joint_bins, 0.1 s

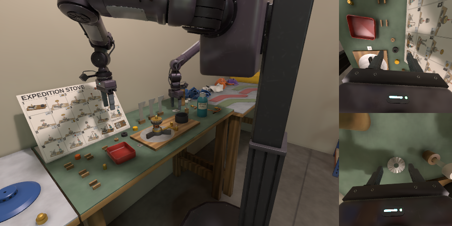R joints 85 49 -122 85 -54 -1 58, 479 -315 31, 0 0 -100, -93 37 0, 67. L joints 100 31 -115 83 -72 10 36, 544 183 182, 0 0 -100, 96 -27 0, 62. Torso joints 833. Base. Camera -113 674 434, 51 -78 -36, -84 -54 -4

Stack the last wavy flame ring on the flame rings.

128 128 128 128 128 128 128 156 130 124 121 115 131 135 118 143 128 128 128 128
